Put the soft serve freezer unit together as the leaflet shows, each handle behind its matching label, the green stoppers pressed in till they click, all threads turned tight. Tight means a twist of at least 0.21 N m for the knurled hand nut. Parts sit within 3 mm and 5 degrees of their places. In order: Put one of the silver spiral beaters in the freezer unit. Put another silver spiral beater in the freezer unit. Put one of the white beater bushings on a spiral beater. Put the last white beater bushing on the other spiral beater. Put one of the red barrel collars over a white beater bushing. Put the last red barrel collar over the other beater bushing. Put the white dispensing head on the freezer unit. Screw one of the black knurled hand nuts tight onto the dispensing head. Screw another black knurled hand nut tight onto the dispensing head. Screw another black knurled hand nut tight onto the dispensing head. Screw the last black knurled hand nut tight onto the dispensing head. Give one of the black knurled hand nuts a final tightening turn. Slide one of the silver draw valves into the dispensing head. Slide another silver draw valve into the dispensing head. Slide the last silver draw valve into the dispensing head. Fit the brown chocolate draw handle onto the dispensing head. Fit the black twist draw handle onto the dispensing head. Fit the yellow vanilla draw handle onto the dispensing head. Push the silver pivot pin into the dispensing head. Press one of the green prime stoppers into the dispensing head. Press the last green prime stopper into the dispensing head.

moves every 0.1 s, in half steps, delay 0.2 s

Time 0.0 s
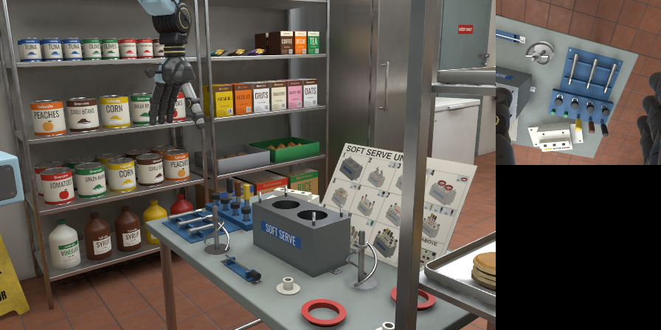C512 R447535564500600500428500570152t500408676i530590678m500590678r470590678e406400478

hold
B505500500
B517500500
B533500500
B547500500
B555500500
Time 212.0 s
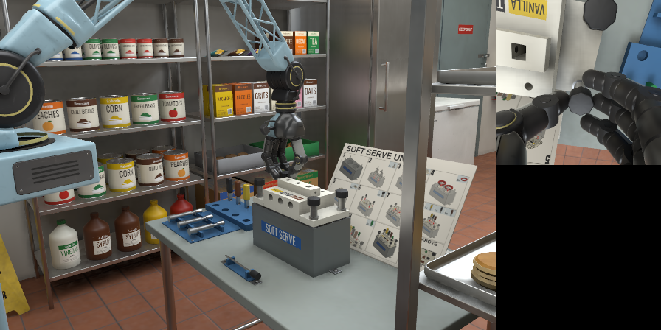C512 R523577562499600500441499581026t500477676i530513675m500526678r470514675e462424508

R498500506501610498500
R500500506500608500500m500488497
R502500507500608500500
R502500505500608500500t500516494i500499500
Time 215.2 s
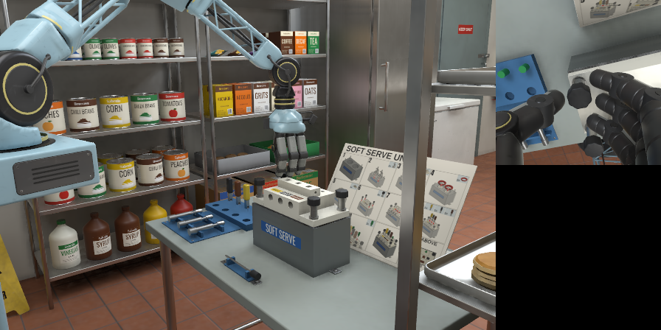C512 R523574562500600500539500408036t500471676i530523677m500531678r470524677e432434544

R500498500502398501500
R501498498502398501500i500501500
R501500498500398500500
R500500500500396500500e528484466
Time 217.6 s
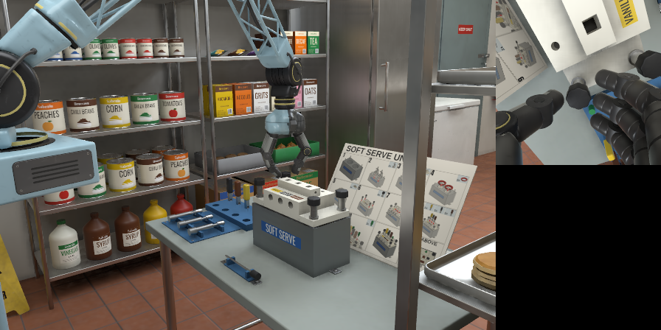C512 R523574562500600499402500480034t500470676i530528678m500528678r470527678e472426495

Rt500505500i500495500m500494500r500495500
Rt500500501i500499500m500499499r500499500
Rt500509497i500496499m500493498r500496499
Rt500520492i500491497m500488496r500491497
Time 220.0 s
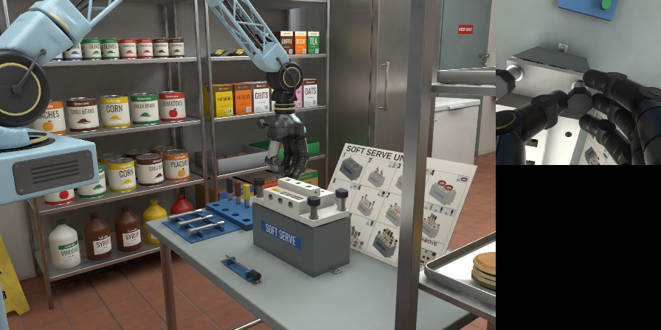C512 R523577562500600500578500563025t500477675i530514675m500525679r470512675e449426525

R503500503500608500500
R503500503500606500500
R501498503498604499500
R501498503498604499500e464526544
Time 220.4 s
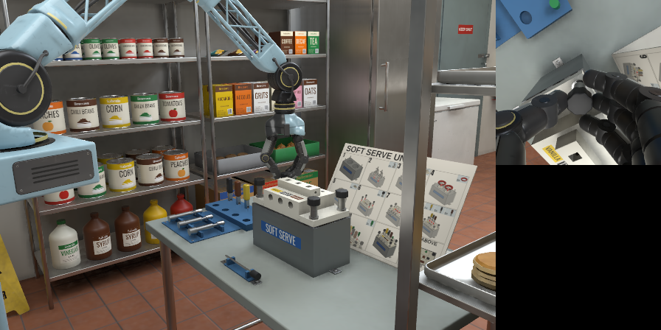C512 R523577562499600500600501492025t500477675i530514675m500525679r470512675e442429534

R502500501500604500500
R502500501500602500500
R503498499500600500500t500514495
R503500499500598500500
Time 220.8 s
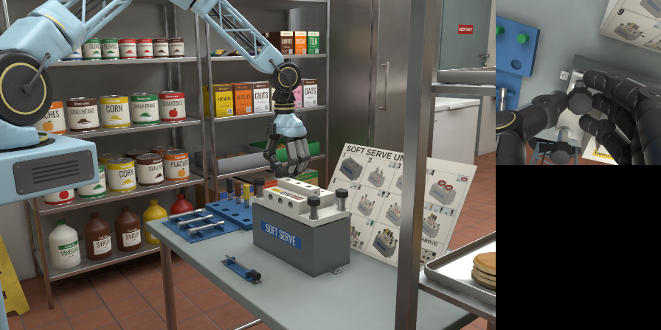C512 R523577562500600500569500428025t500477675i530514675m500526679r470512675e436434542

R501500498500596500500e469530535
R501498498500596500500t500513495e464540542
R498500499500596500500
R498500499500596500500e472536534
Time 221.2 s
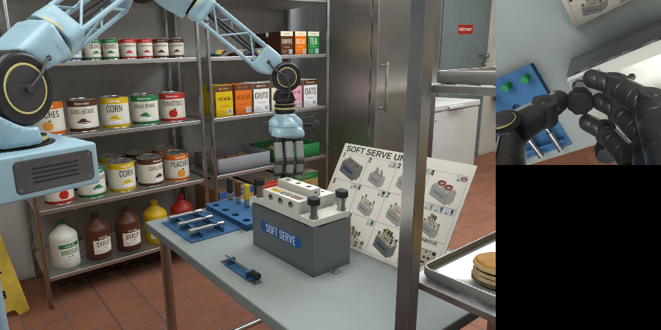C512 R523577563500600500506500400025t500477675i530514675m500526679r470512675e430439548

R499498497500578500500t500507498m500492498
R498496499500542500500t500501500m500499500
R496492500500494500500t500499500m500501500
R496486500500446500500i500501500r500501500
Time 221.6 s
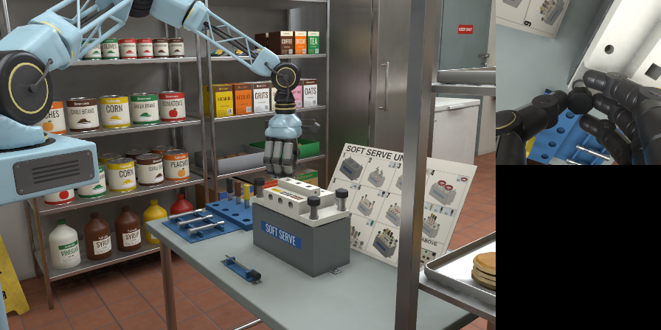C512 R523577562500600500444500417025t500477675i530514675m500526679r470512675e424447556

R498482499500414500500t500500499i500502500m500501499r500502500
R501486498500402500500t500499499i500503500m500501500r500503500e534446451
R503494497500402500500t500496500i500505500m500504500r500505500
R503498499500402500500t500495501i500509502m500503500r500510502
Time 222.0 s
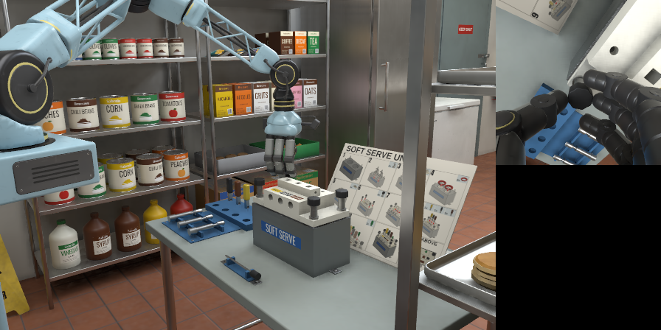C512 R522575563500600500469500405029t500475676i530514675m500527679r470513675e425442553

R500498500500402500500t500496500i500509502m500501499r500510502
R497498501500402500500t500498500i500508502m500498499r500508502
R501498498500402500500r500505501
R501500498500400500500
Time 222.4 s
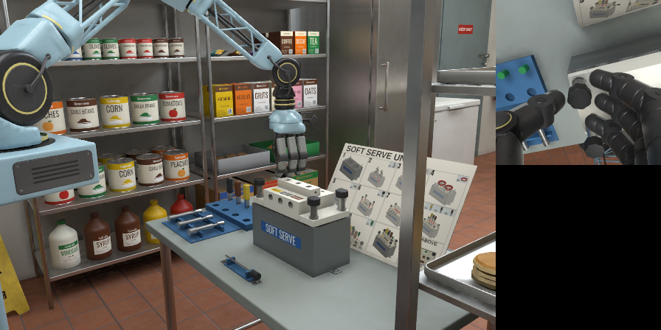C512 R523574563500600500538500407035t500471676i530522677m500530679r470522677e432434544

R500500500502400501500m500499500
R500500500502398501500
R501498498500398500500e528484466
R500498500500396500500
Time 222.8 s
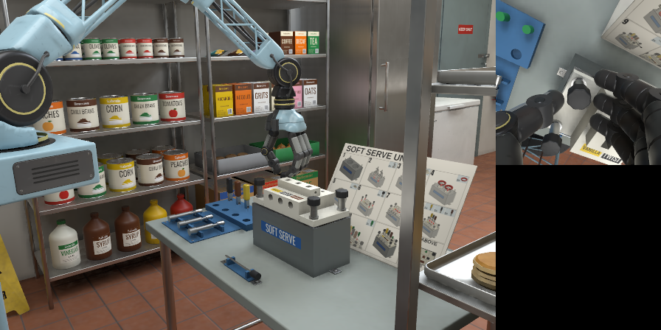C512 R523574562500600500589500455034t500471676i530527678m500528678r470526678e439429536

R497500501500394500500
R501500498500394500500
R501498498500394500500
R500500500500394500500
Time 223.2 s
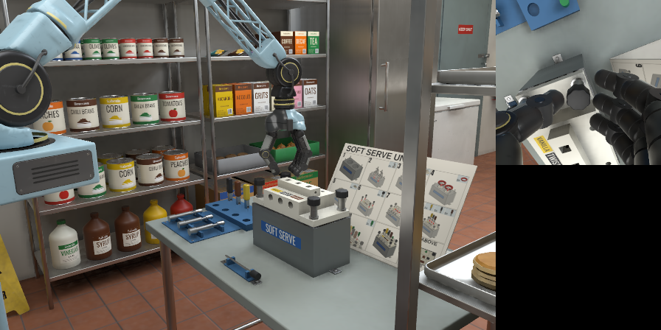C512 R523574563500600500596500528034t500471676i530527678m500528678r470527678e445426528

R500500500500394500500
R501500498499396502500
R501498498499396502500
R500500500500394500500e530498462
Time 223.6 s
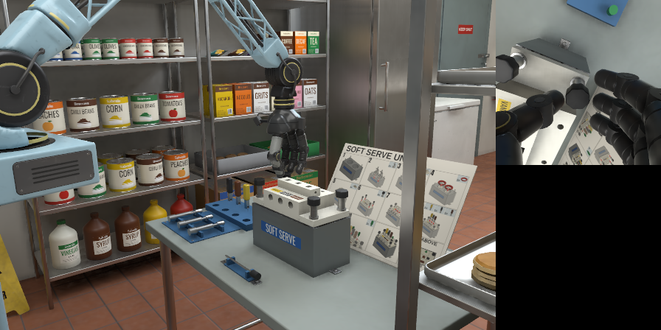C512 R523574562501600500551500586034t500471676i530527678m500528678r470527678e452423519

R500500500502394501500
R500500500500394500500
R501500498500394500500
R500500500500394500500
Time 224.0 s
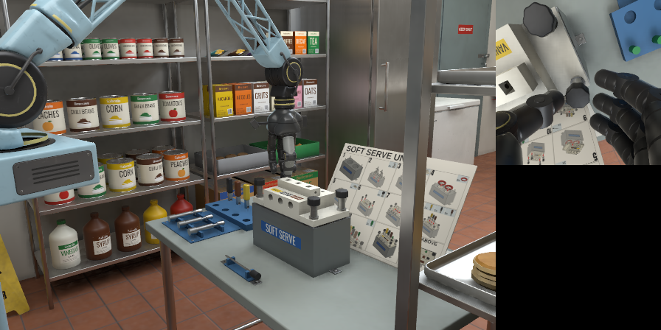C512 R523574562500600500477500597034t500471676i530527678m500528678r470527678e458423511

R500500500500394500500
R500500500500394500500
R500500500499396502500e532508463
R500502500499396502500
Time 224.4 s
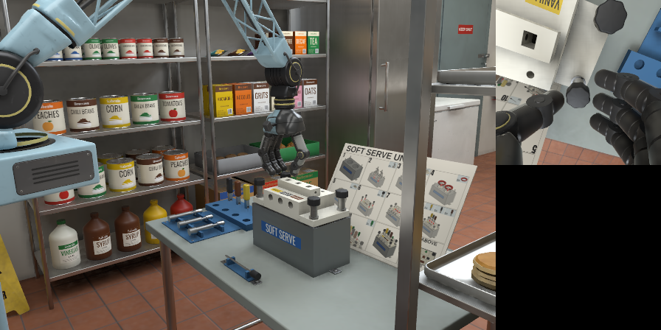C512 R523574562500600500416500555034t500471676i530527678m500528678r470527678e465424502

R500510500500394500500
R501520498502396501500t500501500m500499500
R500516500502428501500t500504500i500496500m500496500r500497500
R500510500500470500500m500495500r500496500
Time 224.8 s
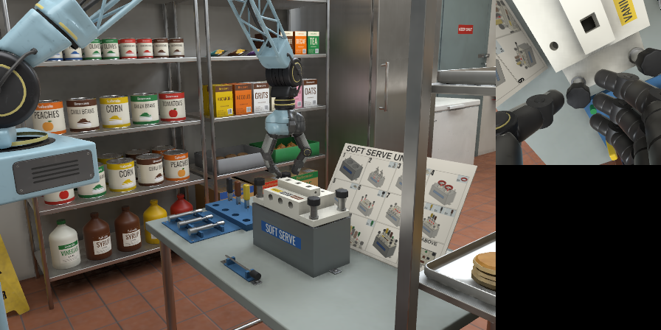C512 R523575562500600499402500483034t500471676i530527678m500528678r470527678e472426495

R499504502500494500500t500504500i500496500m500495500
Rt500504500i500496500m500501500r500496500
Rt500501500i500500501m500499499r500500501
Rt500508497i500497499m500494498r500497499
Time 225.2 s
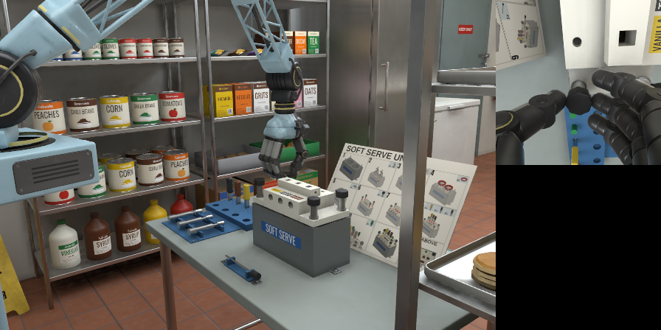C512 R523577562500600500412500452028t500474676i530523678m500525678r470523678e476429492

R498500499500504500500t500518493i500492497m500487496r500492497
R498500499500534500500t500528488i500486495m500482495r500486495
R498500499500574500500t500526488i500489496r500489496
R496498499500600500500t500526488i500492497m500480494r500492497
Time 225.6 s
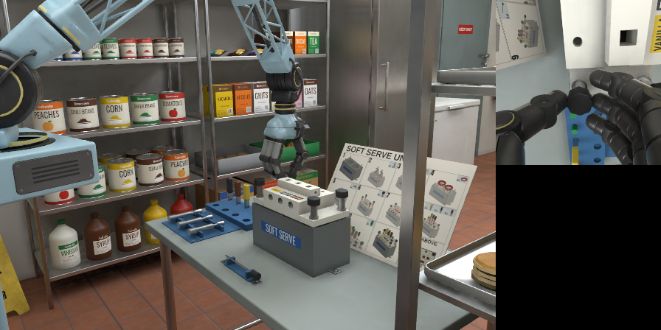C512 R523577562500600500412500453026t500476675i530519677m500526678r470520677e476429492

R494498498500608500500t500524490i500497500r500497500
R494498500500610500500t500520492i500501501m500481495r500501501e460486549
R492498503498608499500t500518493i500503502m500482495r500503502
R494498504498608499500t500515494i500504501m500485496r500504501
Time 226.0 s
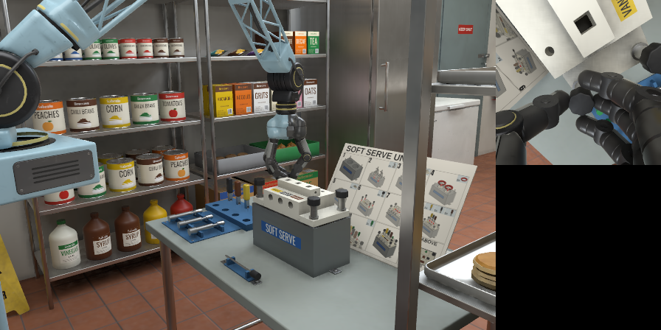C512 R524577562499600500401499512025t500478675i530508673m500527678r470508673e471427498

R494500504501610498500t500514495i500504502m500486497r500504502
R496500505501612498500t500512495i500504501m500488497r500504501
R495500507500612500500t500512496m500487497r500503501
R497500507500612500500t500511496
